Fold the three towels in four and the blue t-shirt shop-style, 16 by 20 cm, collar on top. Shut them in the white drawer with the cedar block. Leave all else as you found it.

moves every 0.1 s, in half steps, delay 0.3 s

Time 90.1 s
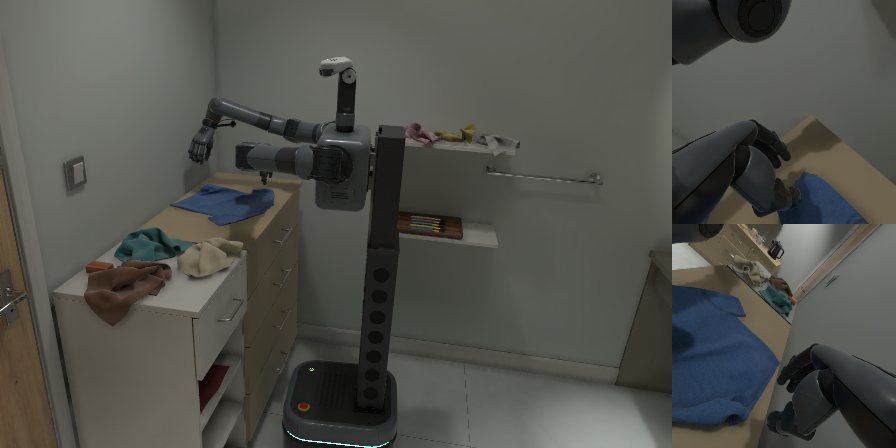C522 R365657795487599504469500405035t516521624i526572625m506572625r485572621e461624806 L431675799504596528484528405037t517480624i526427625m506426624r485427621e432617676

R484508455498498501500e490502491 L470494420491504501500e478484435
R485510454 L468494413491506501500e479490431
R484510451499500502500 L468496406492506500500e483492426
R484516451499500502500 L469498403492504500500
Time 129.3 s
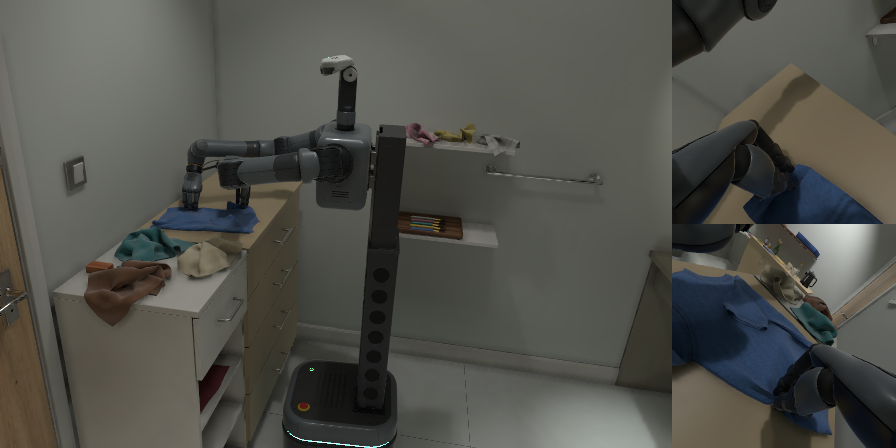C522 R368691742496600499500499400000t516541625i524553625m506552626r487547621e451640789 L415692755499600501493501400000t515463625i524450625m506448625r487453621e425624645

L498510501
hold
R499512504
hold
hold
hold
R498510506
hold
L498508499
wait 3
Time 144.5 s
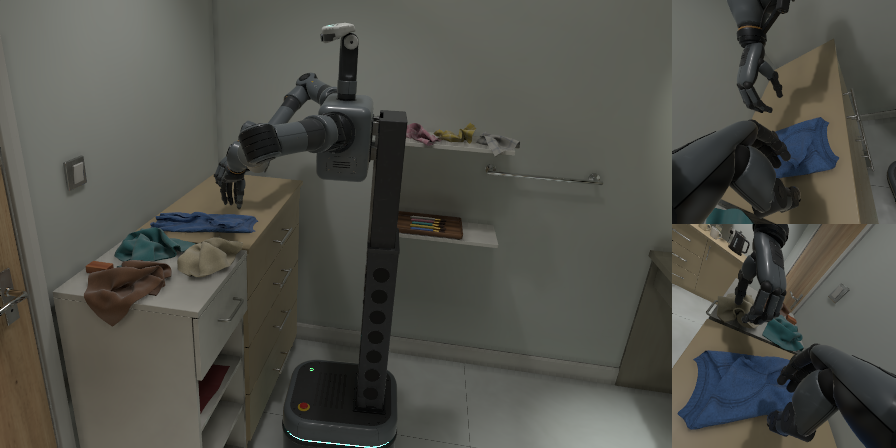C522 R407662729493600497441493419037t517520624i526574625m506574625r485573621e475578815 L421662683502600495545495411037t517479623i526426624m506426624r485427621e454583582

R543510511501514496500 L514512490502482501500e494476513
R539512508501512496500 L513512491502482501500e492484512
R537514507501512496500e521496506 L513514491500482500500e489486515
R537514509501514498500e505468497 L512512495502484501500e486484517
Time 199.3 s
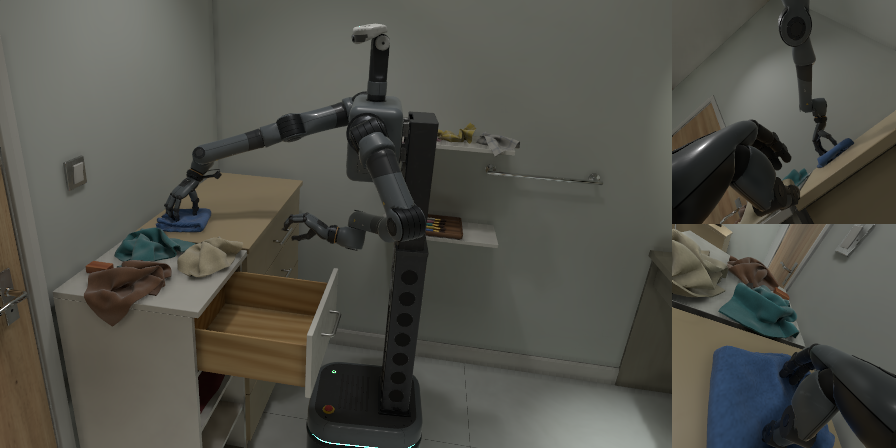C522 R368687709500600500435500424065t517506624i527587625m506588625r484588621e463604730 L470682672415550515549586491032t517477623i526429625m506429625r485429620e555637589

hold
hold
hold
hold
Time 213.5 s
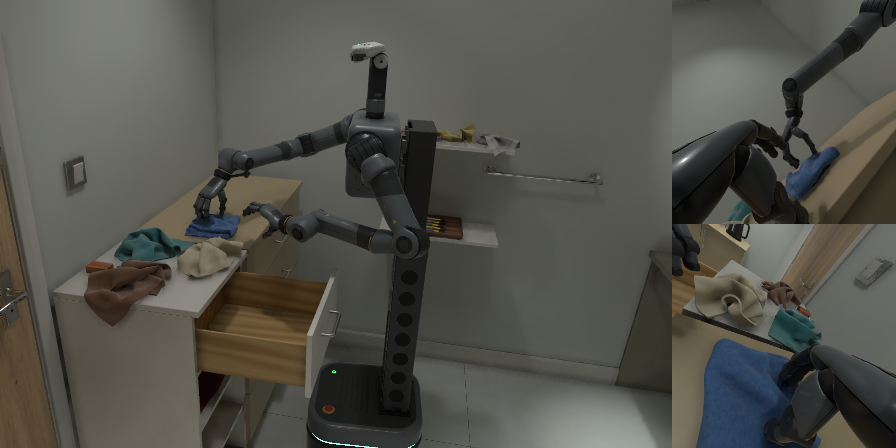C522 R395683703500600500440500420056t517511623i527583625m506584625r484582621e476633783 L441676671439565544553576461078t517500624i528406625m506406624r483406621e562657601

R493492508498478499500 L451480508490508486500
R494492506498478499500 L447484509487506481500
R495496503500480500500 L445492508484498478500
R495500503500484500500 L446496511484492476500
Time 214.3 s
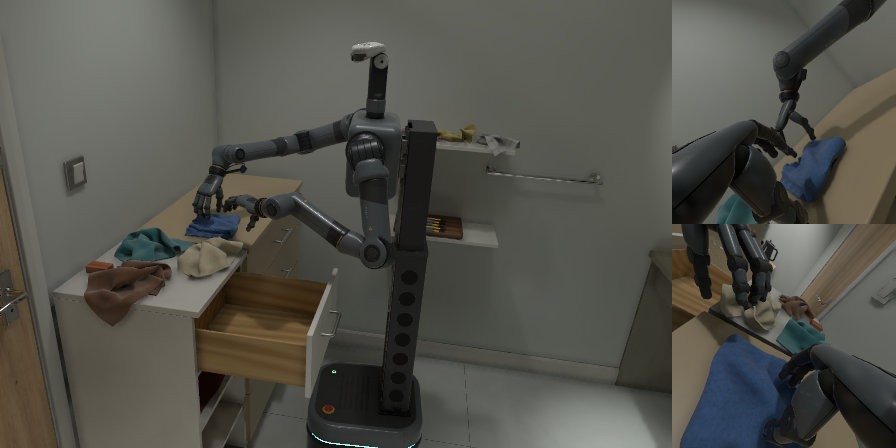C522 R393681705500600499460499408057t517510623i527583625m506584625r484583621e473630781 L424673674456583534567555451078t517500624i528406625m506406624r483406621e539667604

R496500499500486500500 L452504506482490478500
R498500501500488500500 L454504507486486479500
R498498501500492500500 L453504509489482480500
R500498500500494500500 L451506508491478483500
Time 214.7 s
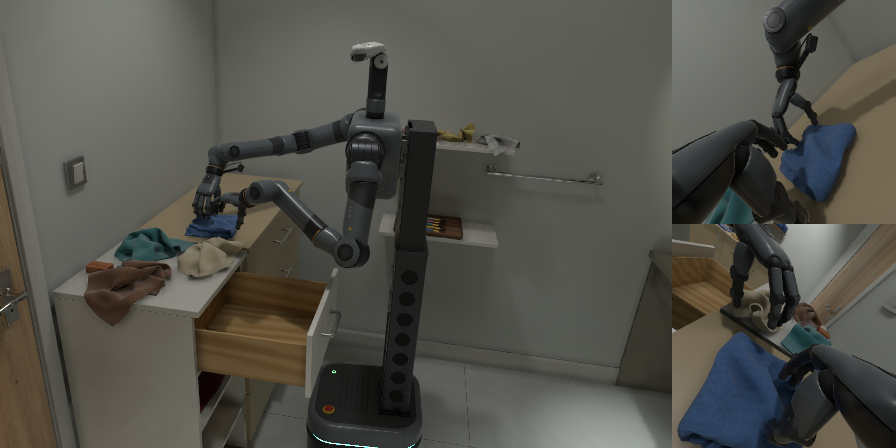C522 R392681705500600499471499404057t517510623i527583625m506584625r484583621e471629779 L413674675471594520579535450078t517500624i528406625m506406624r483406621e519671611

R500500500 L452506506494474486500
R498502501500498500500 L452508506496472486500
L452510506494474486500
R500502500500498500500 L456514505494474486500
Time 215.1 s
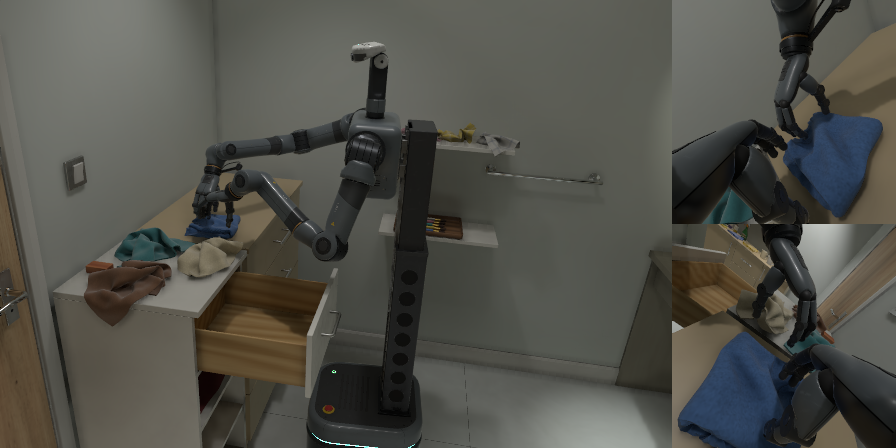C522 R392681705500600499477499403057t517510623i527583625m506584625r484583621e470628777 L403676676483598509590519460078t517500624i528406625m506406624r483406621e503670618

R500504500 L461518505494474486500
R500506500500498500500 L469522505495474490500
R500506500 L478526504498476493500e476488509
R502506501 L487530502499480496500e484490497
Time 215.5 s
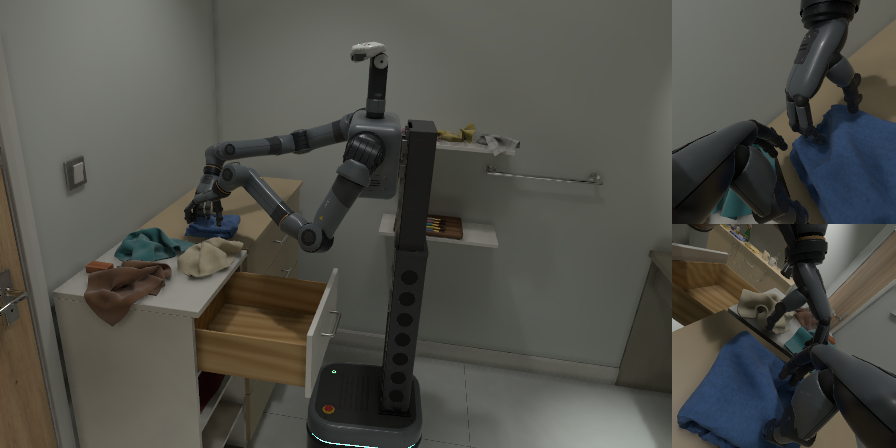C522 R392681705499600499479499402057t517510623i527583625m506584625r484583621e470628776 L393679677494600502598507479078t517500624i528406625m506406624r483406621e491667627

R502506499 L492528500499486498500
L496520501500492500500
hold
hold
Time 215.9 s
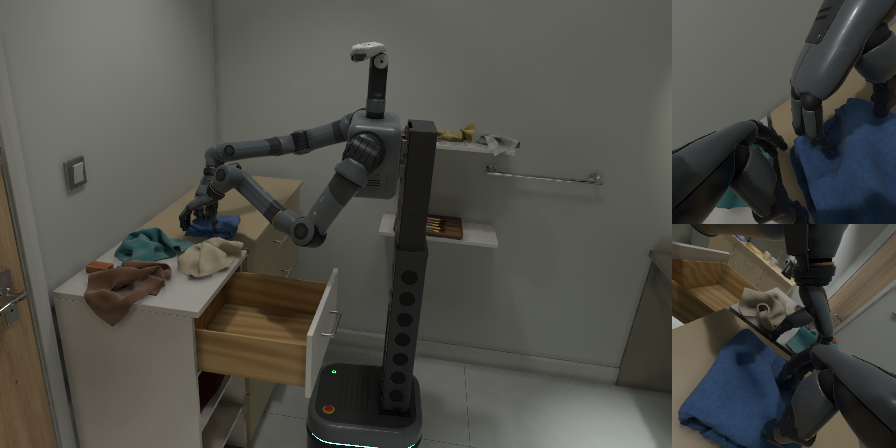C522 R392683706500600499479499402057t517510623i527583625m506584625r484583621e470629776 L389684678499600500600501494078t517500624i528406625m506406624r483406621e486665630

R500500500 Lt500499500m500501500
L498500501t500495500i500505500m500505500r500505500
R498502499 L493500502i499509500
R498506499502498499500 L490502505t500495500i500504500m500505500r500505500
R500508500 L489502507t500495500i500504500m500505500r500505500
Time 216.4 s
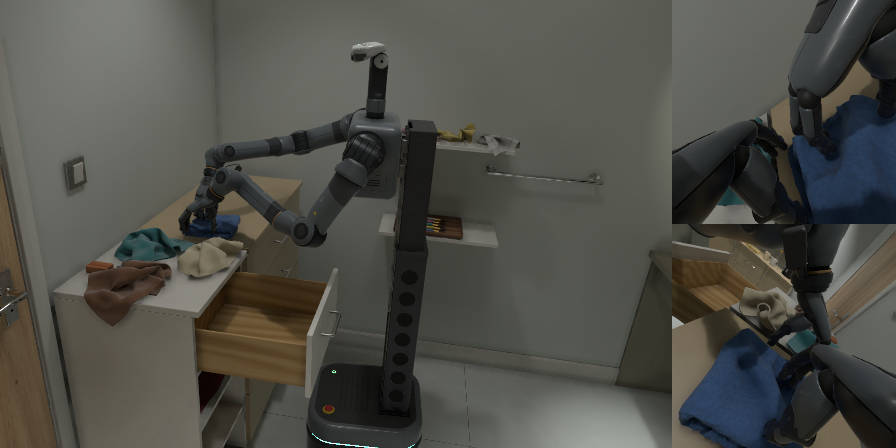C522 R392683705500600499479499402057t517510623i527583625m506584625r484583621e470629776 L389686678499600500600501498078t517500624i528406625m506406624r483406621e486665631

R500510500 L492504506500498500500t500499500i500500499m500501500
R500510500 L497506503t500491500i500506500m500502500r500503500
R501510498 L499510502t500498500i500501500m500502500
R502510499 L500512500t500491500i500506500m500504500r500505500
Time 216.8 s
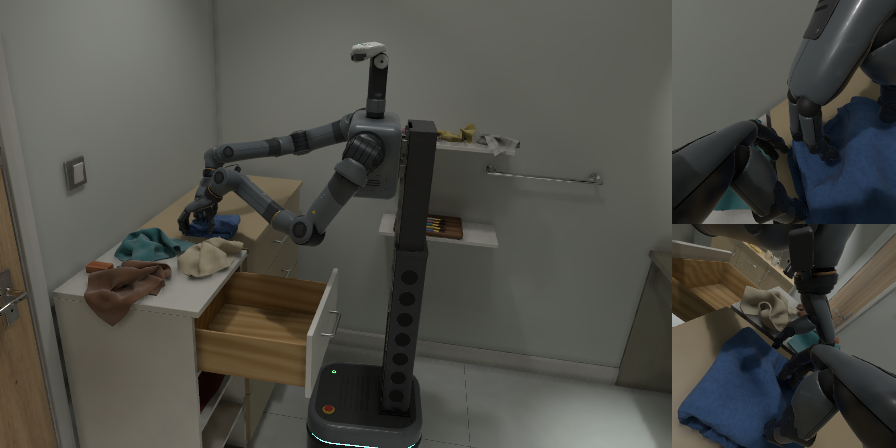C522 R392684705500600500480500402057t517510623i527583625m506584625r484583621e470629775 L387687679499600500600501498066t517494624i527413625m506412624r484412621e484664632

R502508499 L500510500t500502500i500499500m500502500r500501500
R501504498 L500506500i500499500
L500504500r500498500
R500500500
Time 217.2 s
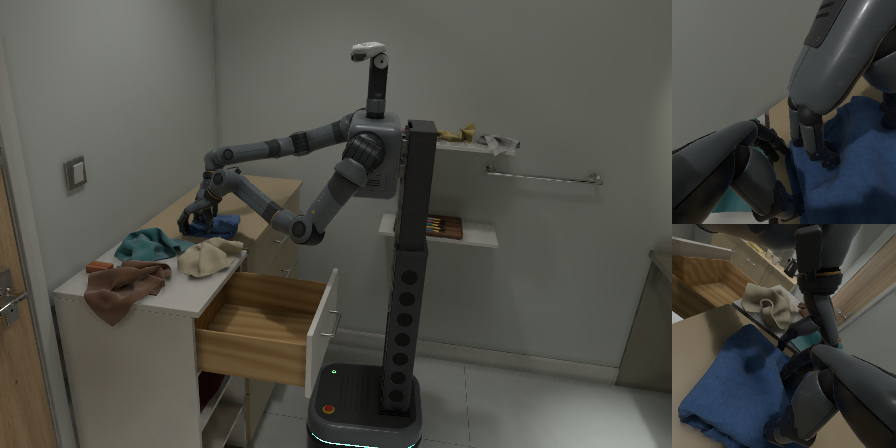C522 R392687705500600500480500402057t517510623i527583625m506584625r484583621e470630774 L386689679499600500600501499057t517489624i527416625m506415624r484416621e484664633

hold
hold
L502500501
L500504500
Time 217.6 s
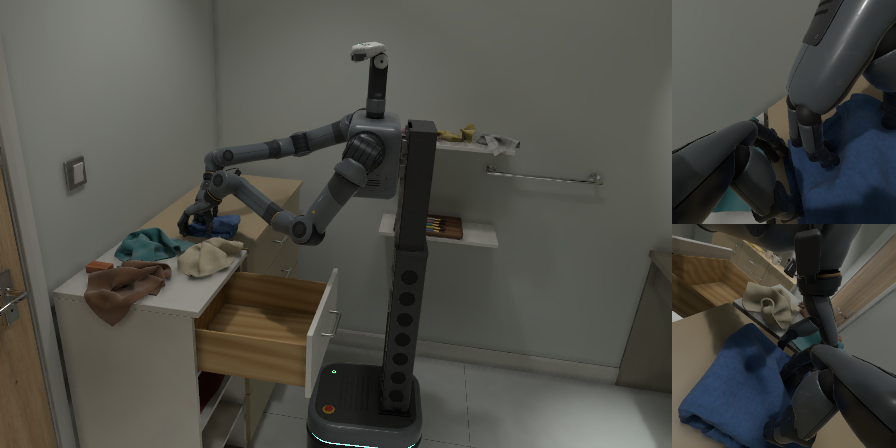C522 R392687705500600500480500402057t517510623i527583625m506584625r484583621e470630774 L386690679499600500600501499059t517491624i527416625m506416624r484415621e485664633

L500506500
L500506500
L500506500
L500506500
L502506501
L502506501
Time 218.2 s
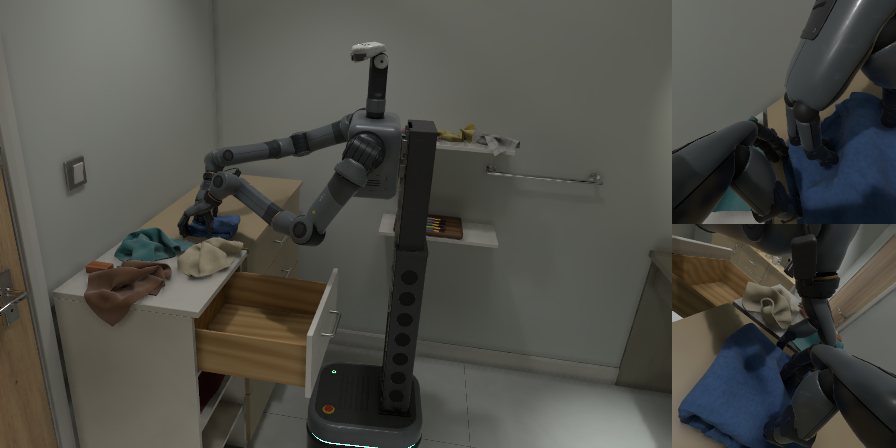C522 R392687705500600500480500402057t517510623i527583625m506584625r484583621e470630774 L386691679499600500600501499059t517491624i527416625m506416624r484415621e485664633

L500508500
hold
hold
hold
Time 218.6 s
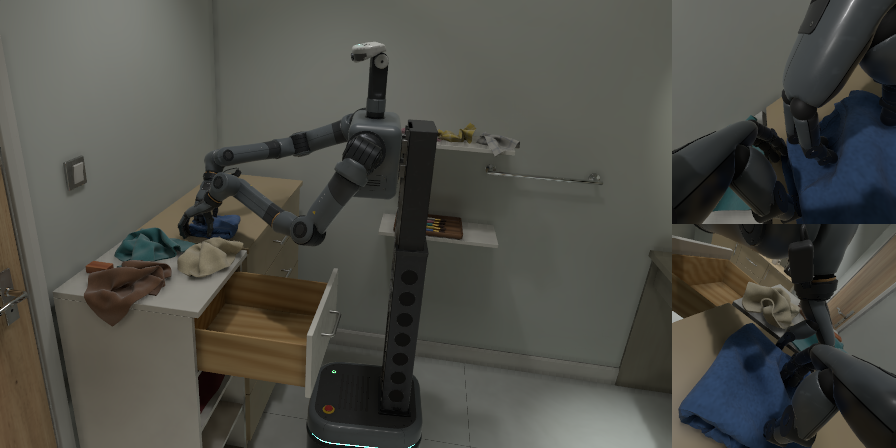C522 R392687705500600500480500402057t517510623i527583625m506584625r484583621e470630774 L386692679499600500600501499059t517491624i527416625m506416624r484415621e485664633

hold
R498502499
R498504499504500499500
R498506499
R498506499504502499500
R498506499504502499500
R498504499504500499500
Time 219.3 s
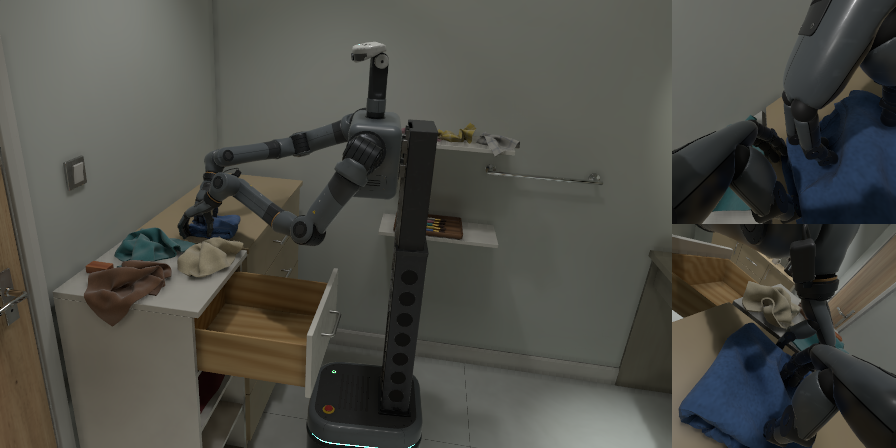C522 R392688705500600501480501402057t517510623i527583625m506584625r484583621e470630773 L386692679500600500600500499059t517491624i527416625m506416624r484415621e485664633

R498506499504500499500
R498506499504500499500
hold
hold
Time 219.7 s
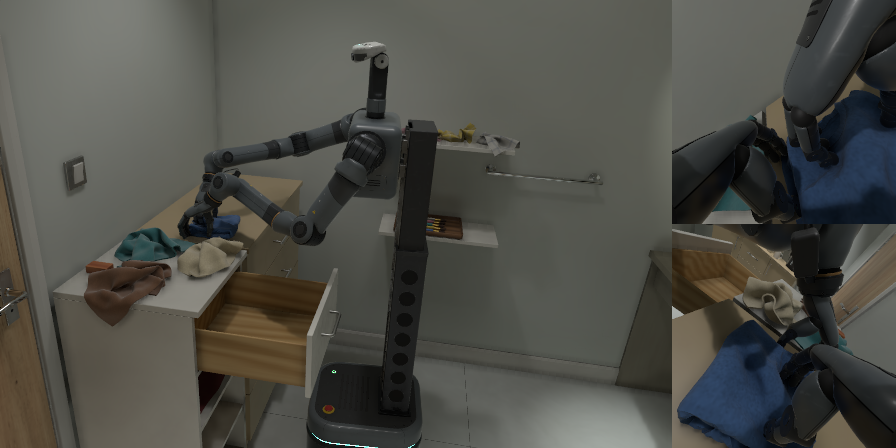C522 R392688705501600504479504402057t517510623i527583625m506584625r484583621e469630772 L386692679500600500600500499059t517491624i527416625m506416624r484415621e485664633

R498502501
R493502502 Lt501500500
R491502501501500498500
R489502501
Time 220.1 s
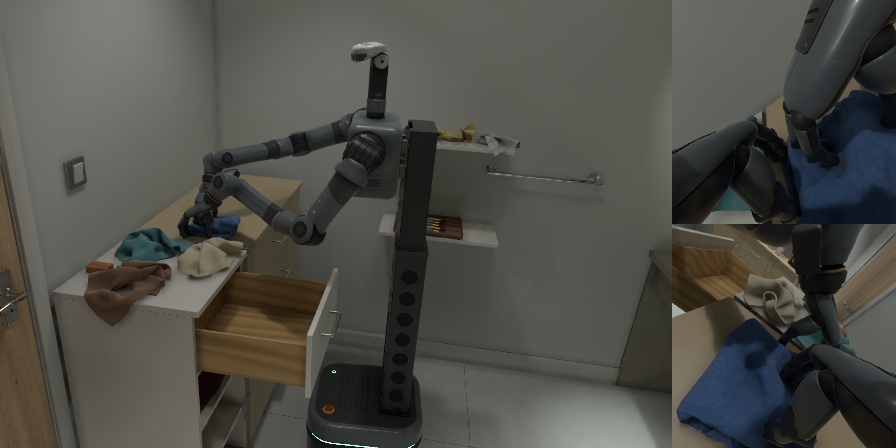C522 R392689705501600506480506402057t517510623i527583625m506584625r484583621e469629772 L386692679500600500600500499059t517491624i527416625m506416624r484415621e485664633

R489500503
R489500503i500501499
R489502503
R489502501
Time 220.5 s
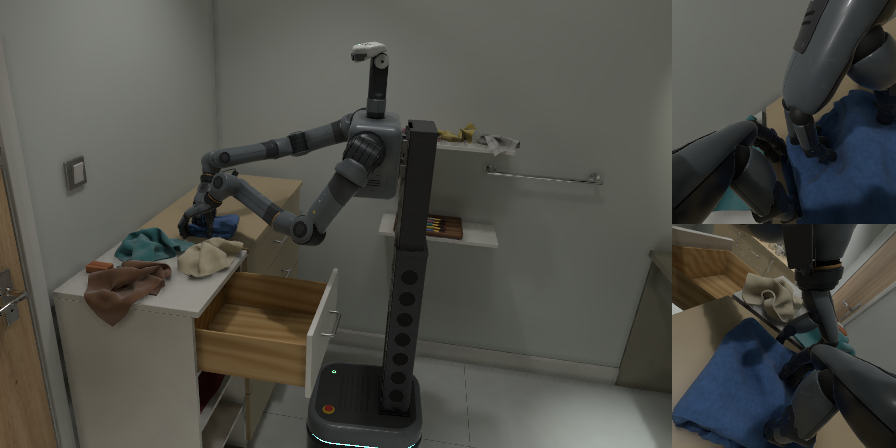C522 R390689705502600507480507402057t517510623i527583625m506584625r484583621e468629770 L386692679499600500600501499059t517491623i527416625m506416624r484415621e485664633

R491502501
R493502502
Ri500500501
hold
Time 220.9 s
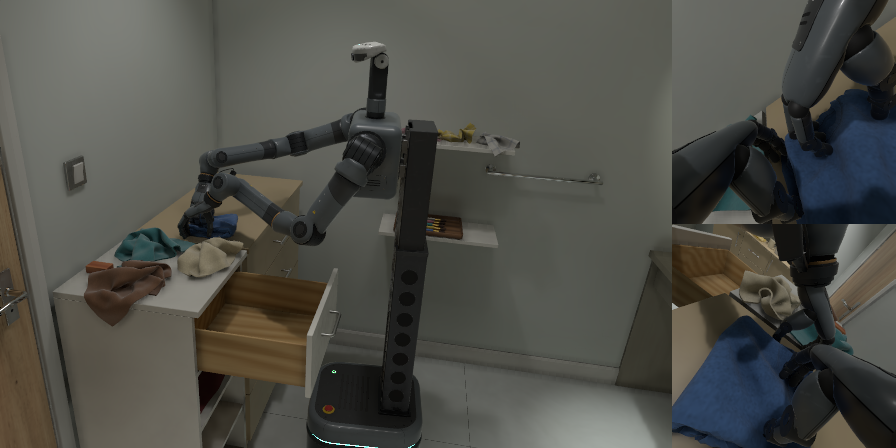C522 R388689706502600507480507402058t517510623i527584624m506584625r484583621e467628768 L386692679500600500600500499059t517491623i527416625m506416624r484415621e485664633

Ri500499501 Lt500500501
hold
Rt499500500
hold
R498502501
R496502501 Lt500498500i500503500m500501500r500504500
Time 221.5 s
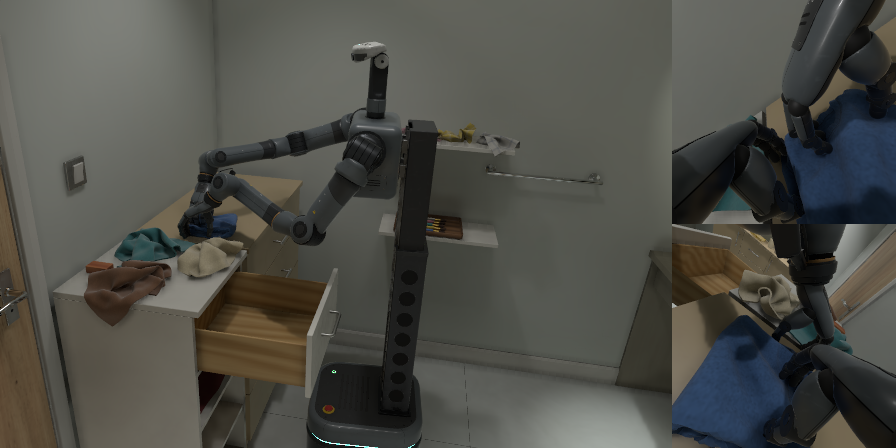C522 R387689706502600507480507402057t517510623i527584625m506584625r484583621e467628767 L386692679499600500600501499059t517491624i527416625m506416624r484415621e485664633

Lt501491499i500506500m500503500r501506500
Lt501484498i499510499m500505499
Ri500499499 Lt501486498m500505499r500505500
Lt501491499i500506500m500506500r501506500
Lt500498500i500504500m500506500r501508500
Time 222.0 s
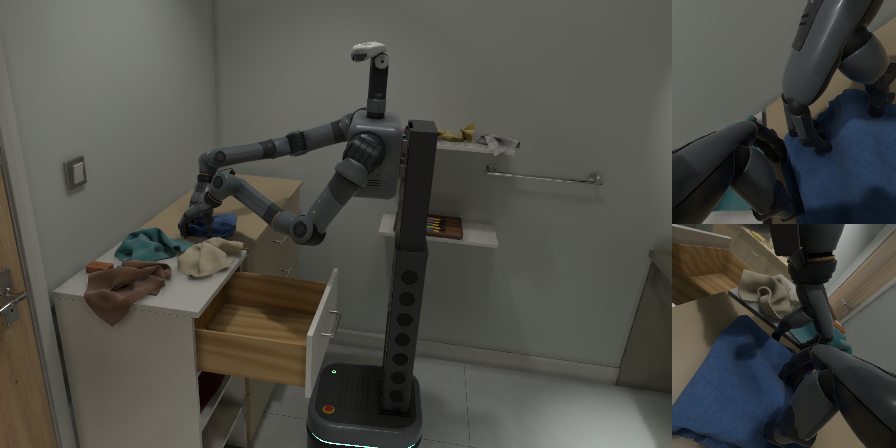C522 R387689706502600507480507402057t516510623i527584625m506584625r484583621e466628767 L386692679500600500600500499056t517490624i527418625m506417625r484419621e485664633

Rt500500501 Lt500501500i500502500
Lm500503500r500505500
Li500501500r500503500
Ri500500501 Lt500502501i500500501e497498491
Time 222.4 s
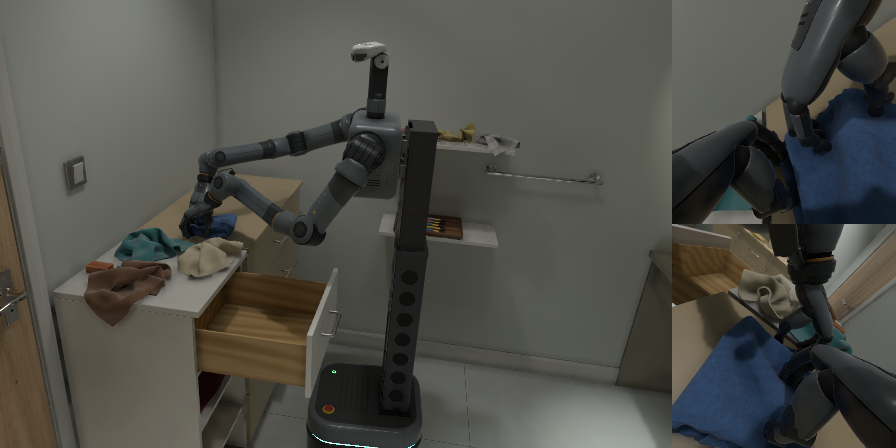C522 R387689706502600507480507402057t516510623i527583624m506584625r484583621e466628767 L386692679499600500600501499036t517479623i526427624m506425624r485428621e485664633

Lr500502500e484486464
Rt501500499 L500506500e472472441
Li500501500m500501501r500502500e468464436
Ri500501500 Le466458439
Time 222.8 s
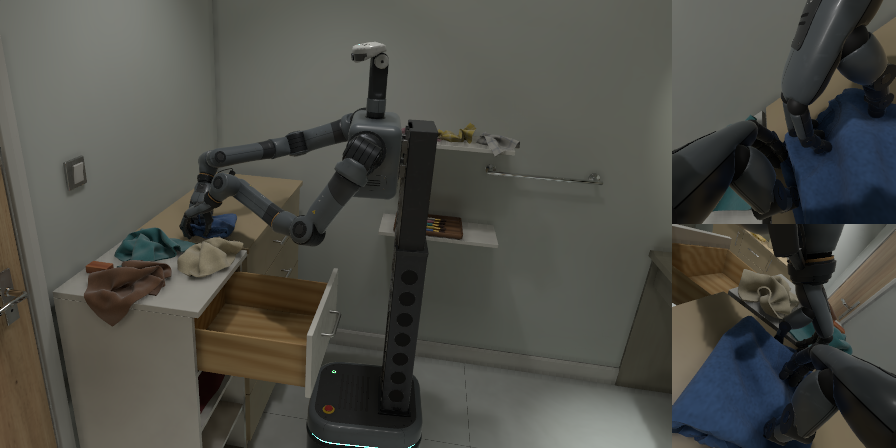C522 R387689706502600507480507402057t516510624i527583625m506584625r484583621e466628767 L386692679499600500600501499036t517479623i526428625m506427624r485431621e485664632

Lm500502500e465450443
R499502502 Lt500500501i500501500r500501500e465444450
Rt499500500 Le465442456
Lr500501500e466440460
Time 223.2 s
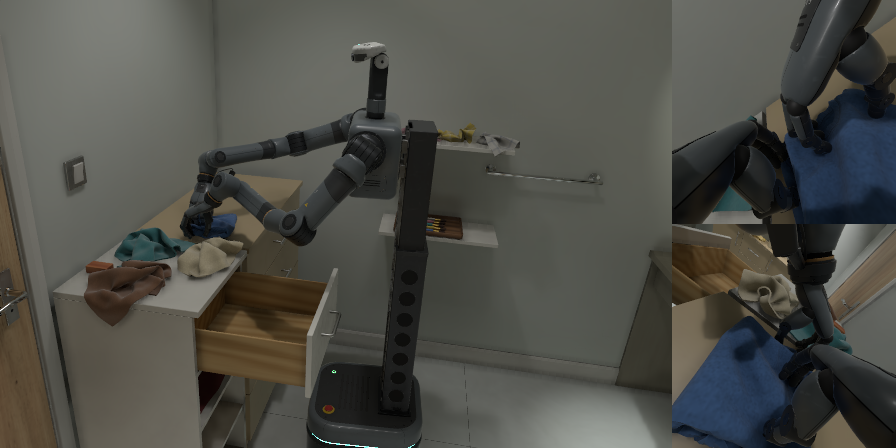C522 R387689706502600507480507402057t517510623i527583625m506584625r484583621e466628767 L386692680499600500600501499035t517479623i526428625m506428625r486433621e478657620

Ri500500499 L501504498t500501500e472444468
R498502499 L499492496t500507501i501494501m500494501r499492501e483462480
R498504499502500501500 L497478495t500515500i501485500m500485500r499486501
L497464495499502502500t500517500i502481500m500481500r498481501
